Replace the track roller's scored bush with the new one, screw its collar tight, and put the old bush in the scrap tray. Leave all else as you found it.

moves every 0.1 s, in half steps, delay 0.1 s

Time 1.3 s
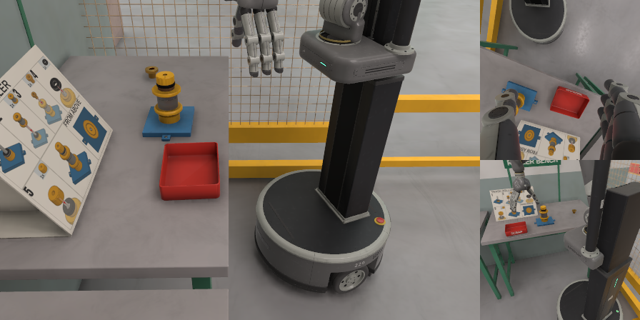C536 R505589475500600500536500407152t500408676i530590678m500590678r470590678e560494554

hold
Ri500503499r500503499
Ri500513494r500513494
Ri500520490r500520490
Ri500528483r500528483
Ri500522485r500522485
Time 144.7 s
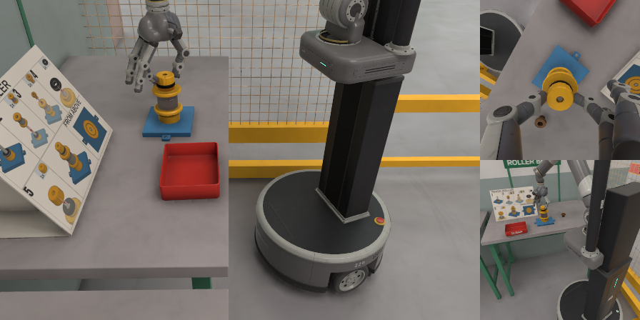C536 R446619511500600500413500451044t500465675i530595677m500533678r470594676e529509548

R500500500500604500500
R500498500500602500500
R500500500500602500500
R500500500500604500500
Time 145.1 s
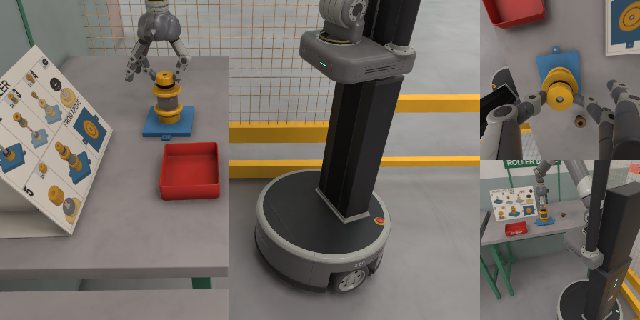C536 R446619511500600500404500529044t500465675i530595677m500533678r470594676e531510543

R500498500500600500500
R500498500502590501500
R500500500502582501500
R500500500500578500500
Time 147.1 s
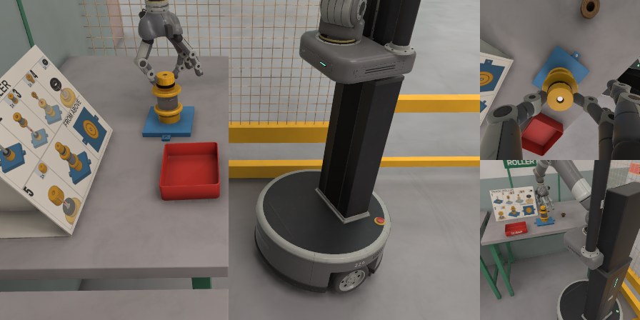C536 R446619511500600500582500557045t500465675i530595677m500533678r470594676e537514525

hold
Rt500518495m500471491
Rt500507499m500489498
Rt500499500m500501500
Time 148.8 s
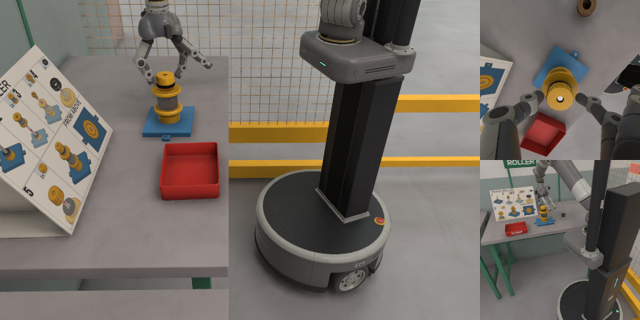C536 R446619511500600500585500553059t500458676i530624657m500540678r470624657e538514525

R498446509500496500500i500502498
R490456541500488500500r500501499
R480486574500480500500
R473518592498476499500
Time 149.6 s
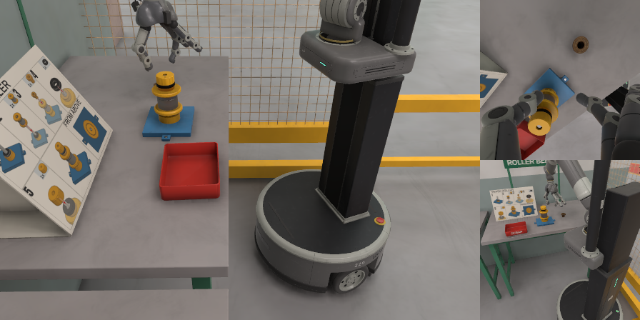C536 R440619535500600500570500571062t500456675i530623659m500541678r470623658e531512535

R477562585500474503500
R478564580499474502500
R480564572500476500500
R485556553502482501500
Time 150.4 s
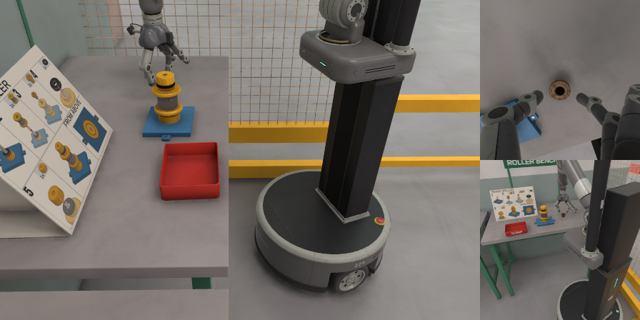C536 R432642561500600500546500589062t500456675i530623659m500541678r470623658e515521546

hold
hold
hold
hold
R502518501t500501500i500502498m500497500r500501499
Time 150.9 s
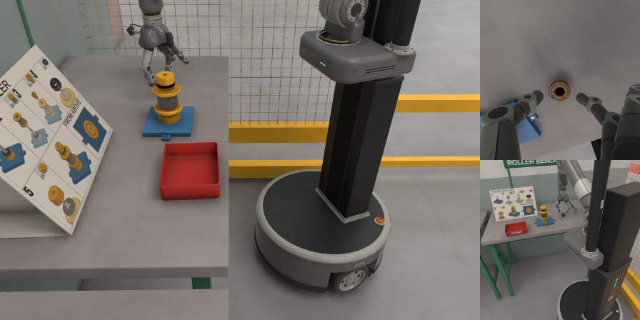C536 R432642561500600500545500589062t500456675i530623659m500541678r470623658e515522546

R503536500t500506500i500499500m500491499r500499501
R501536498t500502500i500502498m500496499r500501499
R500524500i500504496m500501500r500502498
R502512501i500505496
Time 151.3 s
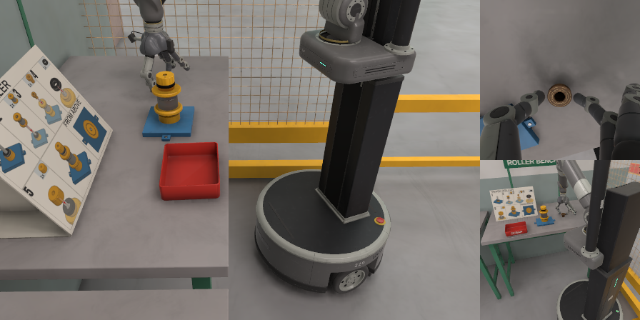C536 R432649561500600500545500589054t500459676i530620661m500536677r470623659e513524545

Ri500505496r500503497
hold
Rt500504500i500501499m500496500r500502498
Rt500512500i500501499m500488500
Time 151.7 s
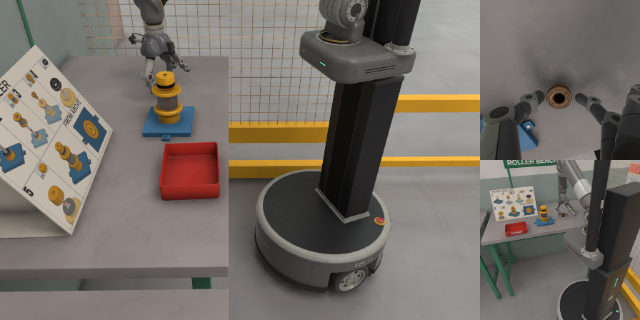C536 R432650562500600500545500589057t500459676i530624658m500539678r470622659e512525545

hold
Rt500503500m500498500r500503497
R500500500t500504499i500500499m500492498r500502498
Rt500512496i500497503m500478493r500499501
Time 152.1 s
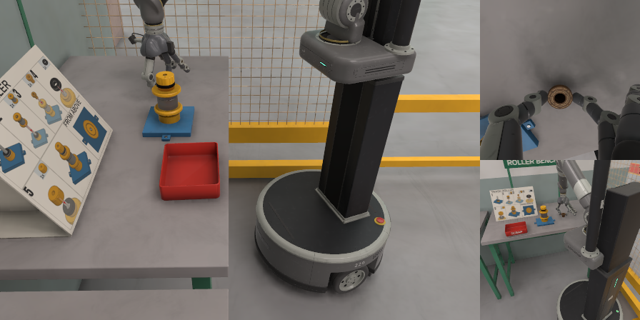C536 R432650561500600500545500589045t500465676i530623659m500533678r470621660e512524545

Rt500521493i500494505m500467487r500495504
Rt500521493i500492506r500493506
Rt500524493i500492506m500466487r500492506
Ri500492506r500493505
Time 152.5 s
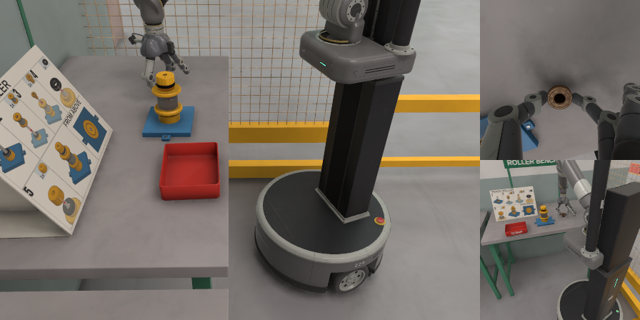C536 R432650561500600500545500589041t500466675i530615665m500530677r470616665e512525545

Ri500492505r500495503
Rr500499501
hold
R500496500i500495503r500503498
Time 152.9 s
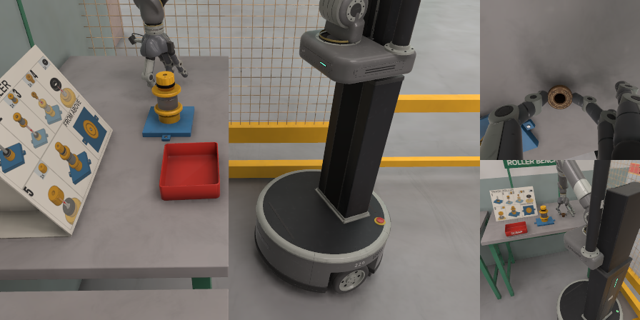C536 R432650561500600500545500589040t500467675i530606671m500531677r470605672e512525545

R500480500i500494503
R504458498
R516436490500494500500
R531424481500490500500i500496502m500465486
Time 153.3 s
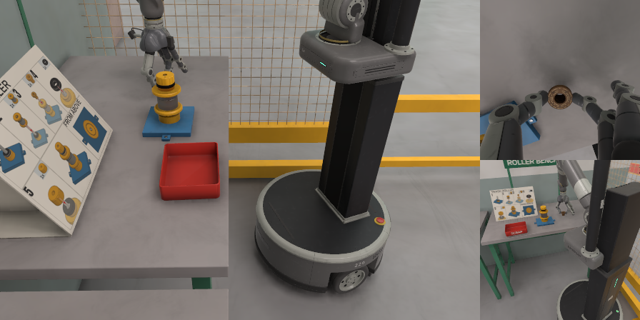C536 R433644561500600500545500589040t500467675i530600674m500531678r470606672e514522545

R550426468500486500500
R565436455501484498500
R571446442501482498500
R573456433501480498500
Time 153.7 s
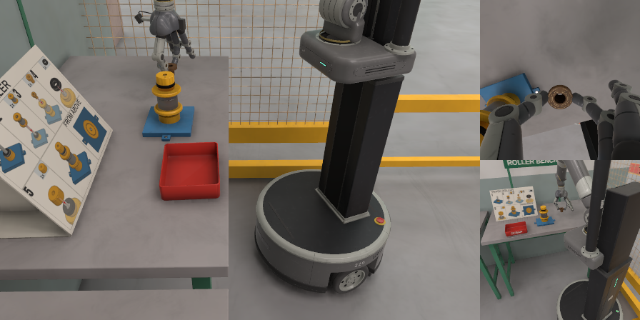C536 R445629553499600500535500594040t500467675i530597676m500531678r470605672e528511545

R570466428501480498500
R566470423500482497500
R563476417500482497500
R558480413501480498500
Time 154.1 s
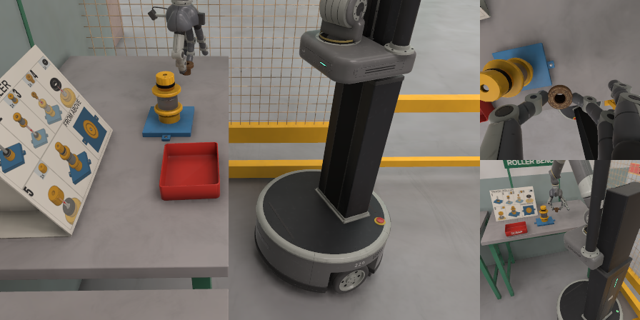C536 R460621537499600500521500598040t500467675i530597676m500531678r470605672e543502545

R552484408500480500500
R545486405498482499500
R539490402500482497500
R531494399500482497500
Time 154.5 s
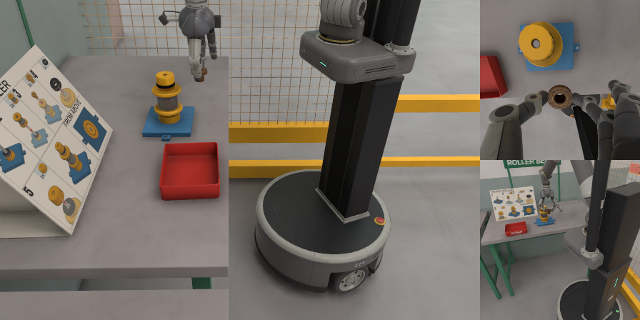C536 R471618517499600500506500600040t500467675i530597676m500531678r470605672e552499544

R524496395500482500500
R518498396500484500500
R510502397498490499500
R503506396497494500500
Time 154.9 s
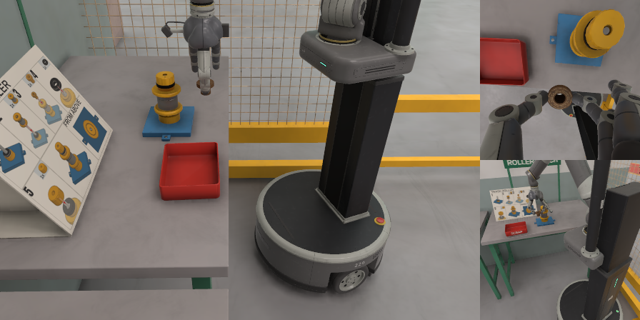C536 R476617494500600501494499600040t500467675i530597676m500531678r470605672e553501537

R497510394
R490512396
R482518399
R476526403
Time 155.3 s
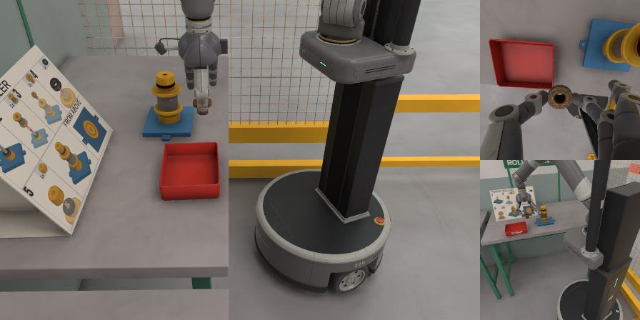C536 R475620470500600501492499600040t500467675i530597676m500531678r470605672e549509524

R472534412
R470542423
R477546450
R486542473
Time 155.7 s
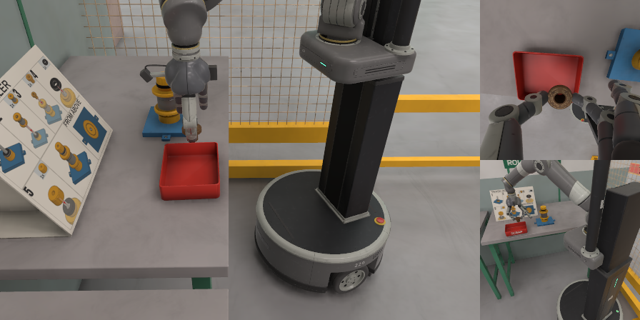C536 R470628451500600501492499600040t500467675i530597676m500531678r470605672e542523511

R494522492
hold
hold
R499498502
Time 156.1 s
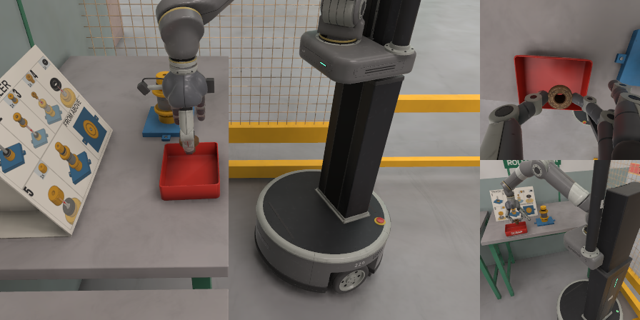C536 R468633449500600500492500600040t500467675i530597676m500531678r470605672e540527508

hold
hold
hold
R502518501
R503538500500502500500
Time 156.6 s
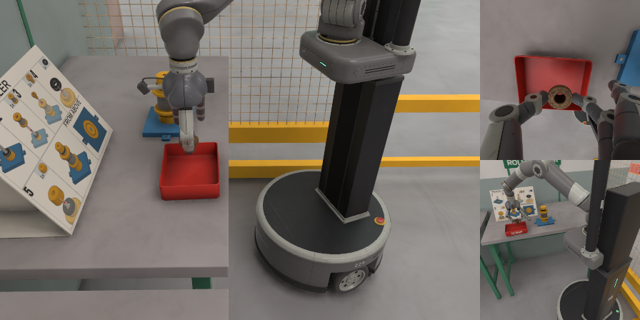C536 R468633449500600500492500600040t500467675i530597676m500531678r470605672e540527508

R503548497
R501546498
R499540502
R500534500
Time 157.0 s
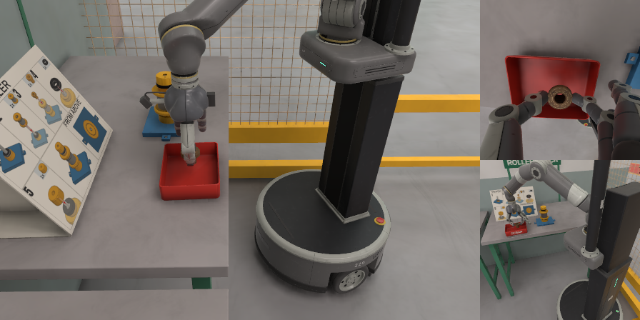C536 R469643449500600500493500600040t500467675i530597676m500531678r470605672e538531505

R502526501500500500500
R502516501
R500506500
hold
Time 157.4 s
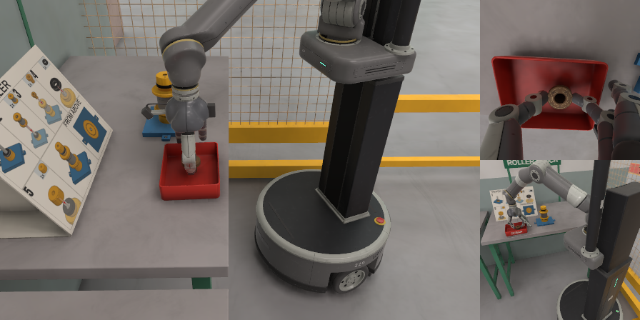C536 R469649449500600500493500600040t500467675i530597676m500531678r470605672e537534504

hold
R500502500t500512497m500482495r500501499
Rt500499500m500499500r500501500
Rt500498500m500501500
Rt500497500m500502500r500502499
Rt500497500m500503500
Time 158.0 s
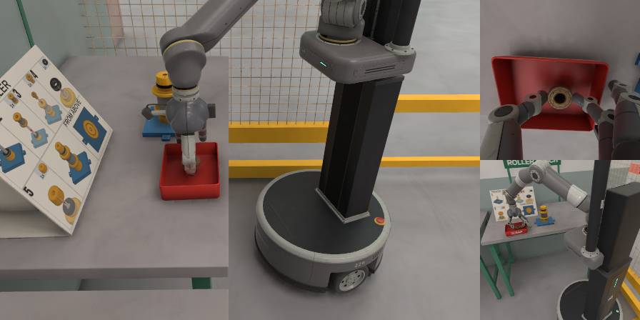C536 R469649449500600500493500600044t500465676i530597676m500533678r470605672e537534504

Rt500497500r500499501
Rt500498500r500499500
Ri500513493m500501500r500508494
R500484500t500499500i500517490m500501500r500512491
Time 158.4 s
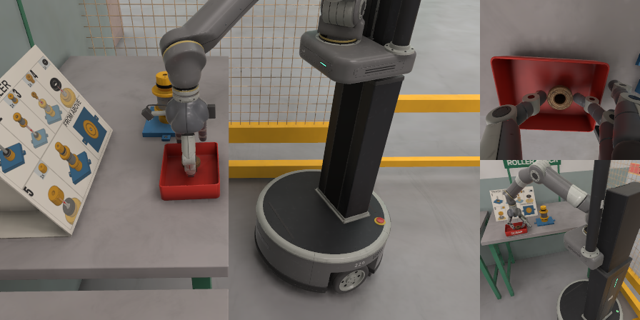C536 R469649449500600500493500600049t500463676i530597676m500535678r470605672e537534504

R500460500i500516490r500513491
R502434501i500514490r500517487
R503416505i500512490
R510408510i500510492r500508493
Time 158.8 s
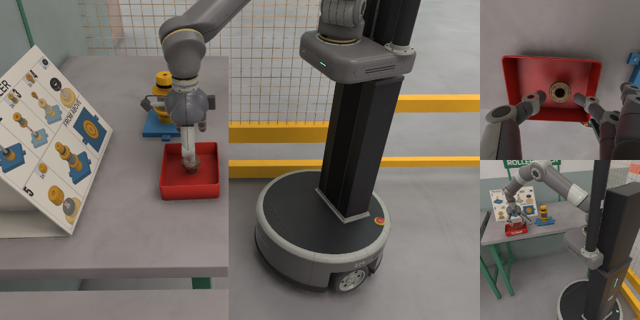C536 R469641449500600500493500600051t500462676i530614665m500536678r470614666e539530506

R516406518r500505496
R524410525
R527418530
R527430530
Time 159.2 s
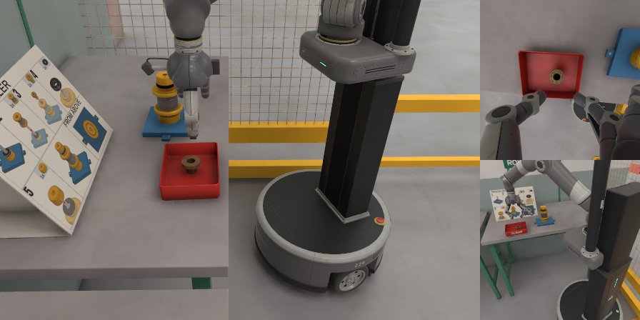C536 R472621453499600499493501600051t500462676i530625657m500536678r470623658e545519513

R522446526r500501499
R514468517
R508488506
hold
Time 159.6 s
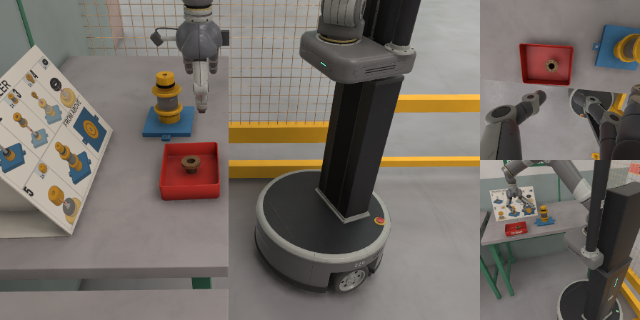C536 R477609458499600499493501600051t500462676i530625657m500536678r470625657e550512519

hold
hold
hold
hold
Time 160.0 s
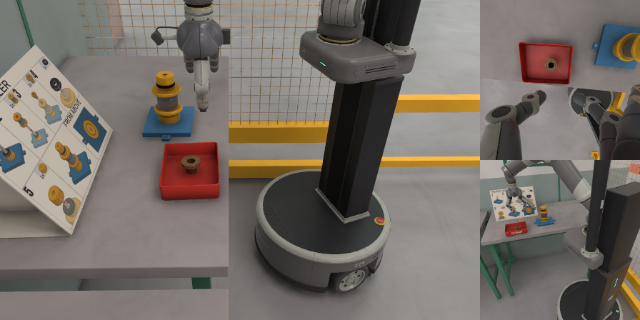C536 R477608458500600500493500600051t500462676i530625657m500536678r470625657e550512519

hold
hold
hold
hold
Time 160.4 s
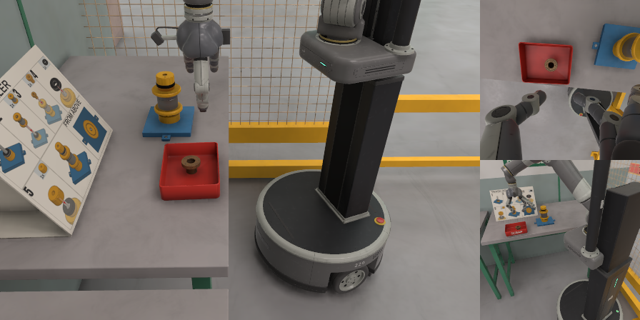C536 R477608458500600500493500600051t500462676i530625657m500536678r470625657e550512519

hold
hold
hold
hold
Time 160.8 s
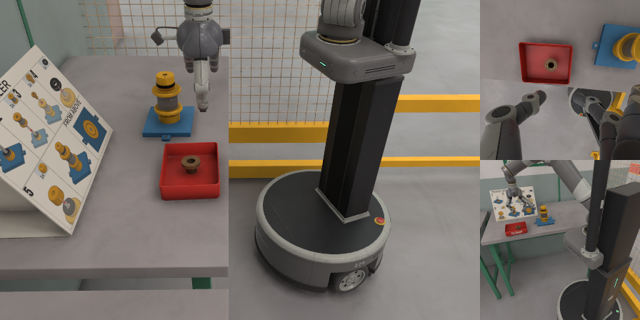C536 R477608458500600500493500600051t500462676i530625657m500536678r470625657e550512519

done
